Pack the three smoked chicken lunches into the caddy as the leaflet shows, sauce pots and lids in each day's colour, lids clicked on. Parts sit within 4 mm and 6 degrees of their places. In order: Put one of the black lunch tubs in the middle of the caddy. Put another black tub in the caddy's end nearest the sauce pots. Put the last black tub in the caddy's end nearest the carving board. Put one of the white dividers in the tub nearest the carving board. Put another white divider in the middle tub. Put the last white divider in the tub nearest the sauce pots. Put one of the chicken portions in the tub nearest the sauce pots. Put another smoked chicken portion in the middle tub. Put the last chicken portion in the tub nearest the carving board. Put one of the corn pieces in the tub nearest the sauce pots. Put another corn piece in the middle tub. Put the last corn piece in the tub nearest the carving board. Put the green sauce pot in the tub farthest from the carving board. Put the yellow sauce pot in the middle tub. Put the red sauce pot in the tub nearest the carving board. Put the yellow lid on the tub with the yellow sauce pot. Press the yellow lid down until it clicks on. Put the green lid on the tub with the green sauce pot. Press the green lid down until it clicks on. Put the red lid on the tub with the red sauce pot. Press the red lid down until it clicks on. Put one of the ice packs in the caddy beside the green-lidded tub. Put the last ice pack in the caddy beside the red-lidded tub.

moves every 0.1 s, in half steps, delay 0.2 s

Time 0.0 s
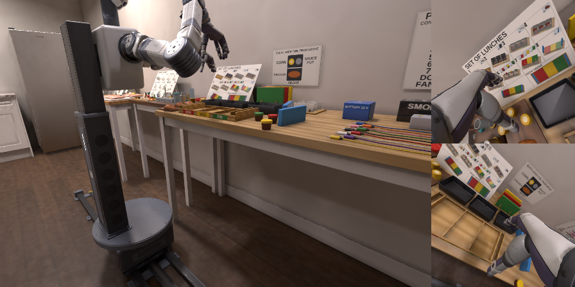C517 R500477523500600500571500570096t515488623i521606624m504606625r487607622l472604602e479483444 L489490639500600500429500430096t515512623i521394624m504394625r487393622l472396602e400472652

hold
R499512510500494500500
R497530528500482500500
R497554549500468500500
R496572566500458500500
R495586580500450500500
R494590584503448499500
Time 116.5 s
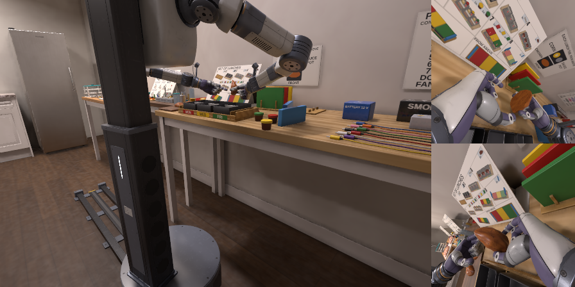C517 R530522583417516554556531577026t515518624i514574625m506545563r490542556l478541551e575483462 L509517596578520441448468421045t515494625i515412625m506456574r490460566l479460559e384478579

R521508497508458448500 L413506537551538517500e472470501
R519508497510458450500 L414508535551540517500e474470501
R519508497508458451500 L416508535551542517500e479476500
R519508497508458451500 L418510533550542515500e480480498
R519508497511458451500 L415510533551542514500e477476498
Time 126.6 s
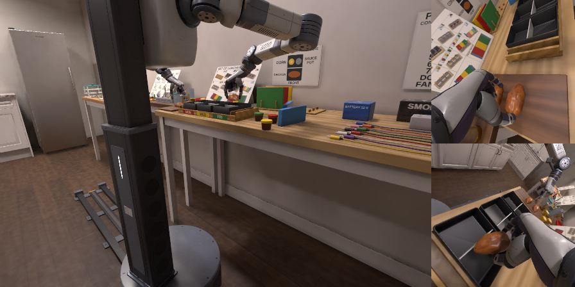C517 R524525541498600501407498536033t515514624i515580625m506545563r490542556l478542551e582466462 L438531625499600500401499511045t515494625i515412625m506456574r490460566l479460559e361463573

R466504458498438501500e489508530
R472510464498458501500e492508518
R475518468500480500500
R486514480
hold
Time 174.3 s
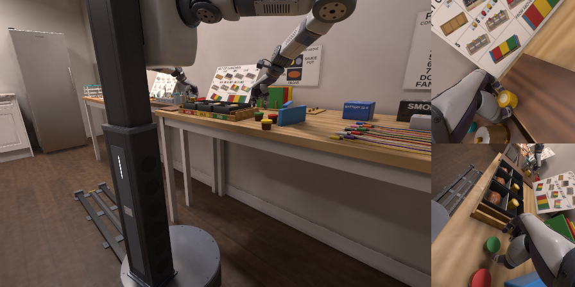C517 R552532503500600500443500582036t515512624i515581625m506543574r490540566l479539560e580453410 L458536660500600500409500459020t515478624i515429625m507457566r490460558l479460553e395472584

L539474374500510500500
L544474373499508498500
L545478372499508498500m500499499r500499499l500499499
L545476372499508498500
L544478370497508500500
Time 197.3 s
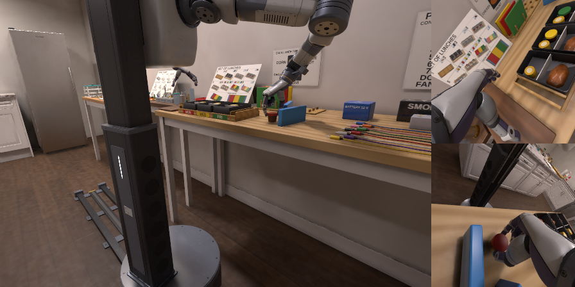C517 R563537489500600500400500493023t515520624i516572626m507543566r491540559l479540553e583460420 L454512604500600500404500473096t515524616i521382617m504382618r488381614l472385595e354455569

R423444595500562500500i502485497m500501499r499501499l500501499
R418456602501560502500
R417466606503562500500
R418480604503562500500r500501499
R415490604501564502500
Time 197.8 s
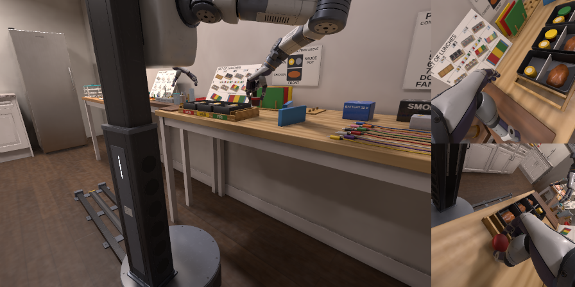C517 R546523510501600499407501538023t515520624i515572625m507544563r490542557l478541551e585459426 L453512604500600500404500473096t515524616i521382617m504382618r488381614l472385595e354455569

R414494605501564502500e498522602
R412496610503562500500
R411500611503562500500
R408502613503564500500
R410502614502564499500
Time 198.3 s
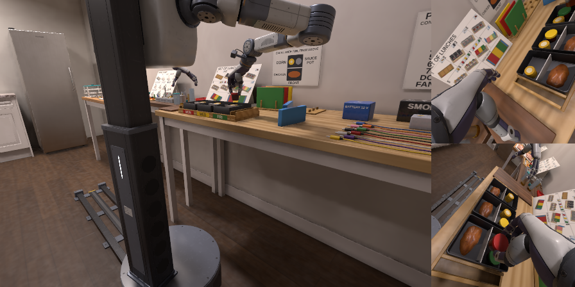C517 R525520537500600498441501581024t515520624i515572625m507544563r490543556l478541551e584465450 L454512604500600500404500473096t515524616i521382617m504382618r488381614l472385595e354455569

R410500614503564497500
R414502608503564497500e401540640
R418502604502566499500e391530631
R431508588502556499500e395522605
R447518564502536499500
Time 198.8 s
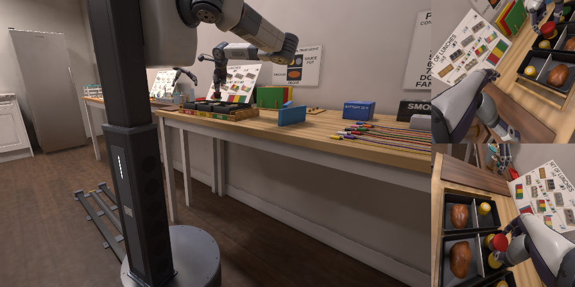C517 R502520565500600499493501600024t515520624i515572625m507544563r490543556l478541551e567477486 L454512604500600500404500473096t515524616i521382617m504382618r488381614l472385595e354454569

R470520536
R489512515502504499500
R500504503502502499500
hold
hold
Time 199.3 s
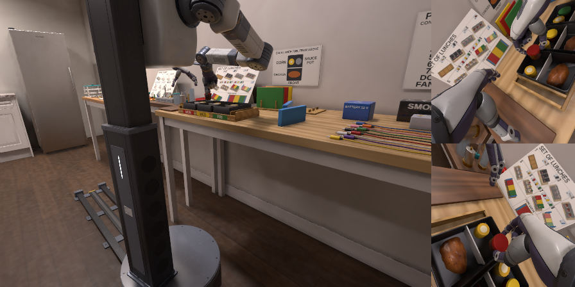C517 R490523580500600500520501598024t515520624i515572625m507544563r490543556l478541551e550481502 L453512604500600500404500473096t515524616i521382617m504382618r488381614l472385595e354455569

R501514502
R503528503501500502500
R504538502
R503538500
R503536500
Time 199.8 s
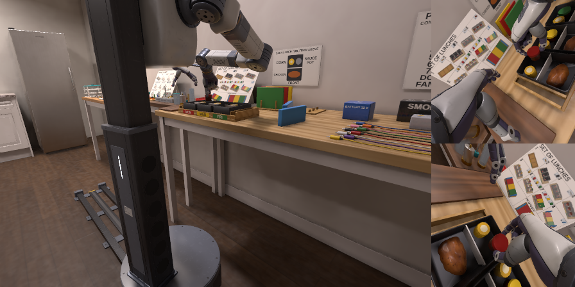C517 R491526580500600500521500598024t515520624i515572625m507544563r490543556l478541551e550482501 L453512604500600500404500473096t515524616i521382617m504382618r488381614l472385595e354455569

R500534500
R500532500t499515497m500501500
R500526500t500511498i502488498e497504500
R500514500t500504499i500496499m500500499
Rt501499500i500501500m500499500
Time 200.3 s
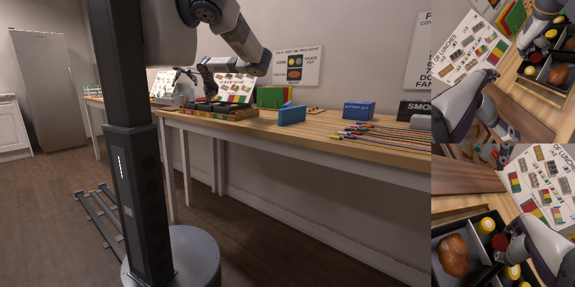C517 R491535580500600500521500598024t515520624i515572625m507545563r490543556l478541551e549487499 L453512604500600500404500473096t515524616i521382617m504382618r488381614l472385595e354455569

Rt501498500i500502500
hold
hold
hold
R500472500
R500446500
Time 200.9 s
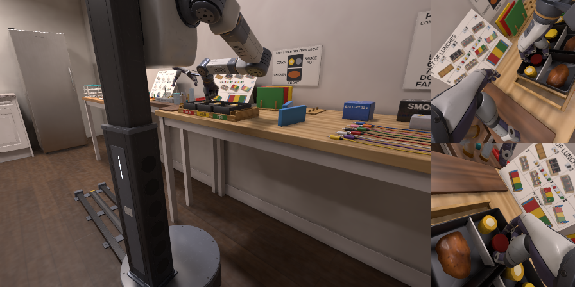C517 R491537580500600500521500598027t515517624i515574626m507544563r490543556l478541551e549487499 L454512604500600500404500473096t515524616i521382617m504382618r488381614l472385595e354455569

R500434500
R500448500t500501500i500501500m500499505r500500503l500500503
R500468500m500498507r500499504l500499503
Rm500499507r500498507l501498506
Rt500501500m500500506l500499503
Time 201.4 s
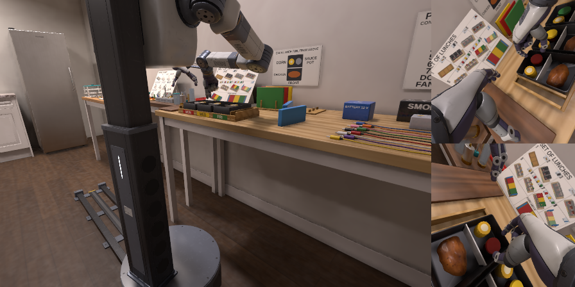C517 R491526580500600501521499598027t515517624i515574626m507544564r490542557l478541552e550483501 L453512604500600500404500473096t515524616i521382617m504382618r488381614l472385595e354455569

Rm500501504r500501503l500500503
Rm500501503r500500502l500500501
Rt500497501i501504501m499501506r500499501
Rt500487502i503515502m498505524r500499501
Rt500477501i505524500m498528544r500499501l500499501
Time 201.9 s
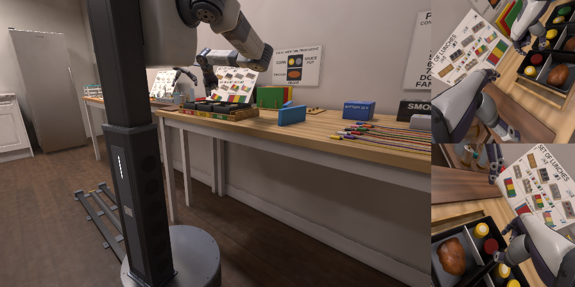C517 R491524580500600500521500598026t515519624i515575626m507543573r490541564l478540557e550482501 L454512604500600500404500473096t515524616i521382617m504382618r488381614l472385595e354455569

Rt500474498i505522498m500552544l500500501
Rt500482497i503515497m503552527r500500501l500500502
Ri504508498m501538507l501500501
hold
hold
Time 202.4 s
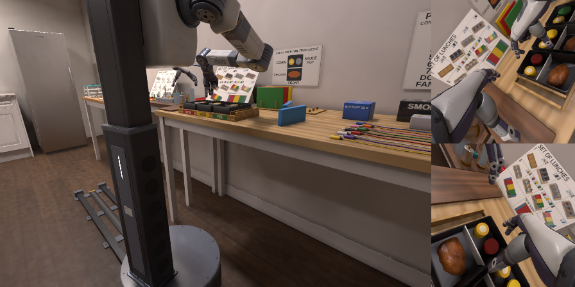C517 R491524580500600500521500598090t515491624i521603625m506589625r490540565l478539559e550482501 L454512604500600500404500473096t515524616i521382617m504382618r488381614l472385595e354455569

R531494502500506500500t500505501i501494501m500493500
R566486506500510500500t500516501i500488501m500487500
R603478509500514500500i500486501m500488500e549474471
R625474511500516500500t500512500i500488500m500488500
R641470511500520500500t500511500i500489500m500488500
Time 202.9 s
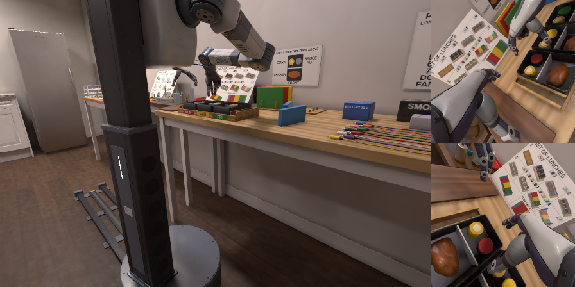C517 R497523580500600500524500597089t515495624i524599626m507598625r490540566l479539559e553481499 L453512604500600500404500473096t515524616i521382617m504382618r488381614l472385595e354455569

R643470509500520500500t500514500i500489500m500488500
R639470512499520498500t500513500i500489500m500488500
R639472512499520498500t500510500i500488500m500488500e538468467
R639472512500520500500t500509500i500488500m500488500e533468471
R639470512502520499500t500509500i500489500m500490500e527470477
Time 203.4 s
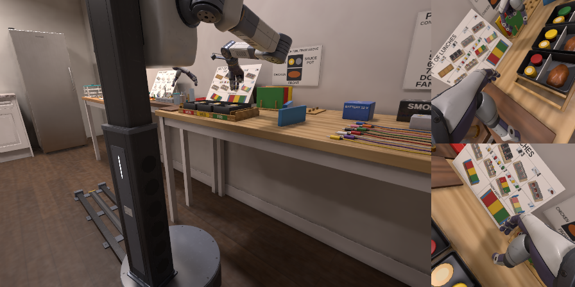C517 R532516583500600500540500592049t515516625i524580626m507579625r490540566l479539559e566474489 L454512604500600500404500473096t515524616i521382617m504382618r488381614l472385595e354454569

R641472511500522500500t500503500i500494500m500495500e520474483
R638476511500522500500t500503500i500496500m500497500e513476491
R641480511500520497500t500502499i500498499e510476497
R639484512500518497500t500507498i499496499m500496499r500500499l500500499
R638492511502518499500t500502500i500499500m500499500r500500501l500500501
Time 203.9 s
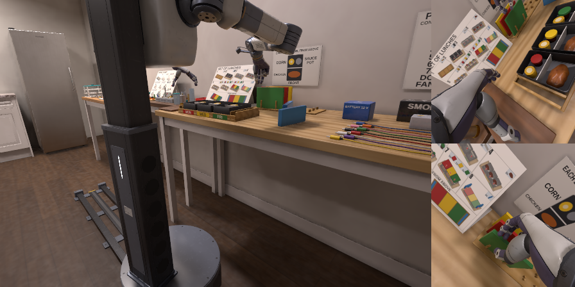C517 R568509586499600500556501583026t515525625i524566626m506566625r490540566l479539559e572467484 L454512604500600500404500473096t515524616i521382617m504382618r488381614l472385595e354454569

R631500511502520499500t500506499i500497500m500497499r500500499l500500499
R600512509502514499500t501510498i500495499m500496498r500500497l500500497
R563518506502508499500t500498500i500502500m500502500r500500501l500500501
R530514504t500495501r500500502l500500502
Rr500500502l500500502
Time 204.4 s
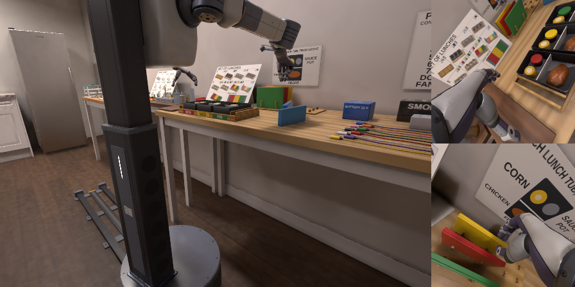C517 R601508589500600500568500573014t515533623i524562625m506562624r490540565l479539558e571463488 L454512604500600500404500473096t515524616i521382617m504382618r488381614l472385595e354455569

R498500501499500498500m500501501
hold
hold
R500520500
R500538500
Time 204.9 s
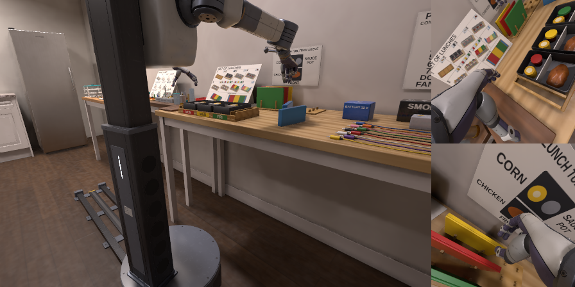C517 R605509589500600500569500572022t515529624i524565625m507565625r490540566l479539559e570463490 L454512604500600500404500473096t515524616i521382617m504382618r488381614l472385595e354455569

R500546500
R500542500
R500538500
R500530500
R500518500
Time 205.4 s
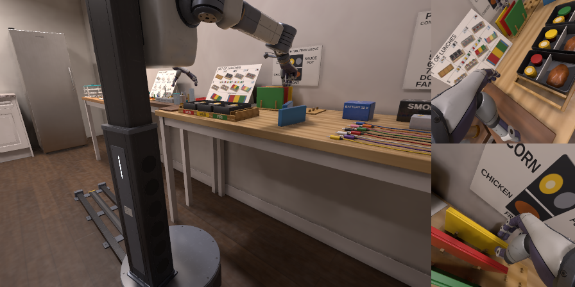C517 R605518589500600499569500572022t515529624i524565625m507565625r490540566l479539559e569466490 L454512604500600500404500473096t515524616i521382617m504382618r488381614l472385595e354455569

hold
hold
Rt500504500i500496500m500495500
hold
Ri500495500m500494500
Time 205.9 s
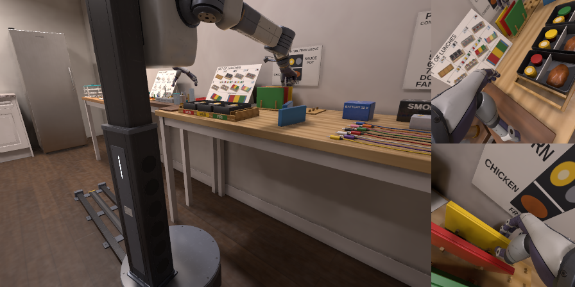C517 R605522589500600500569500572022t515529624i524565625m507565625r490540566l479539559e568468491 L454512604500600500404500473096t515524616i521382617m504382618r488381614l472385595e354455569

Rt500503500i500495500m500494500
Rt500503500i500495500m500494500
Ri500495500m500494500
Rt500503501i500495500m500494500
Rt500503501i500495500
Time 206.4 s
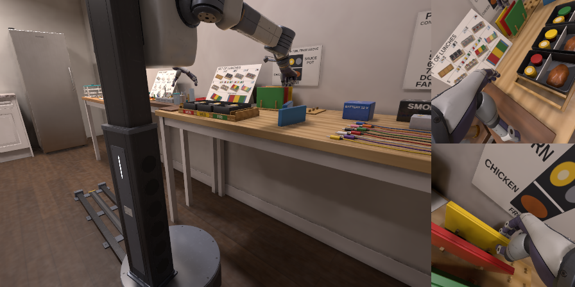C517 R605522589500600500569500572007t515534624i524558625m507556626r490540566l479539559e568468491 L454512604500600500404500473096t515524616i521382617m504382618r488381614l472385595e354455569

Rt500504500i500495500
Rt501510496i499496498m499494497
Rt503529486i497488493m498486491r500500498l500500498
Rt506543473i495480488m497478485r500500497l501500497
Rt507545470i494478488m497476484r500500497
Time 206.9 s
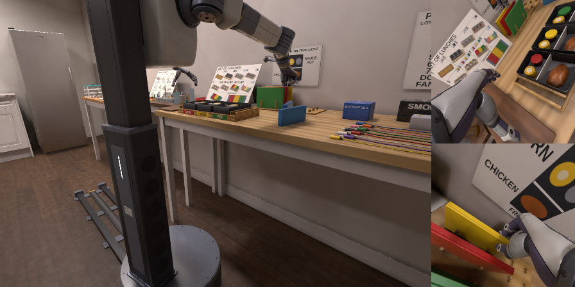C517 R605522589500600500569500572000t515537624i524552625m506551626r490540566l478539559e568468491 L453512604500600500404500473096t515524616i521382617m504382618r488381614l472385595e354455569

Rt507545470m496476483r500500497l501501497
Rr500500497
Rm497475483r500500497l500500498
Rr500500497l500500498
R500496500 L504498499
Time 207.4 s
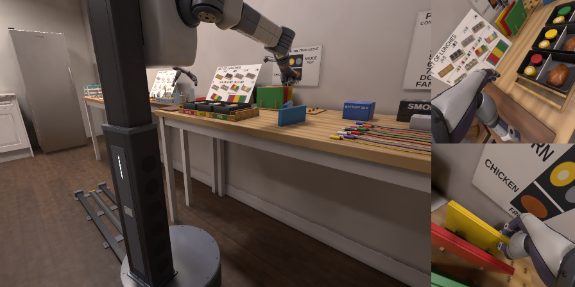C517 R605522589501600500569500572000t516539623i524551625m507551625r490540561l479540555e568468491 L454512604500600500404500473096t515524616i521382617m504382618r488381614l472385595e354455569

R500470500r500501497l500501498 L521492487500508500500
R500438500e515468495 L546484474497516500500
R500404500e517454496 L571476457497526500500
R499384498r499501499l500501499e516446497 L589468447496534498500
R488372495501502504500e516444494 L602462441496538498500
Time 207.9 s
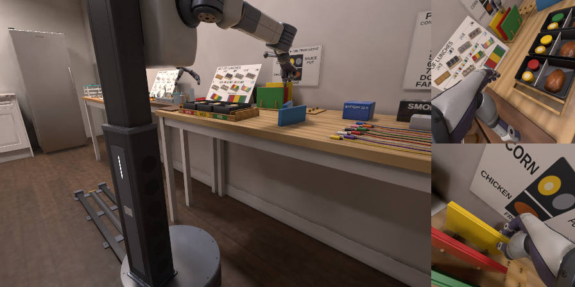C517 R605514589501600500569500572000t515539623i524551624m506551625r491541557l479541552e569465490 L460510601500600499402500480096t515524616i521382617m504382618r488382614l472385595e357456572

R472382489499504508500 L605462439494540500500
R452418478497514527500m497476483r500502499l500500499 L604464440494538500500
R431452469494524545500 L605464439496540498500
R412492459492528555500 L605464439496538498500e615504533
R401514456492528555500 L604464440496538498500e620496526
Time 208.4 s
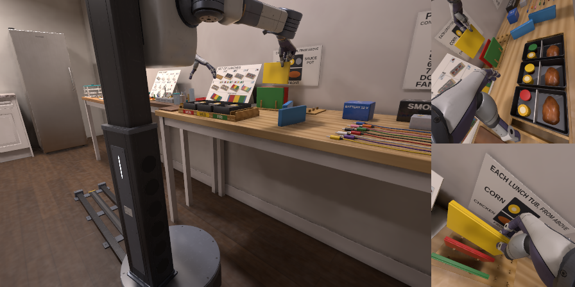C517 R597487586489599499574509567000t516539623i524551625m506551625r490542556l478542551e573453489 L485501585500600495401501514096t515524616i521382617m504382618r488382614l472385595e379461583

R407526456490530556500 L598464442496536498500
R418528460490532556500 L591468446496534498500
R422534461491532557500e506546471 L568476460496526498500
R418540463491532557500e506552464 L546484474497516500500
R411544458490534559500 L524490488499508498500
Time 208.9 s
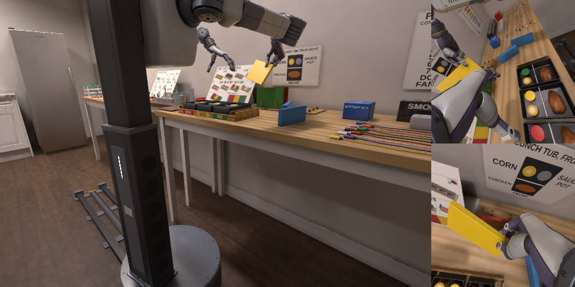C517 R573490576445583502575549545000t516539623i524551625m506551625r490543556l478542551e575460484 L510492571499600492411503545096t515524616i521382617m504382618r488382614l472385595e408461589

R407544456490534559500
R406546454489534557500
R404548456490534556500
R403550454491536557500
R404548453491536557500
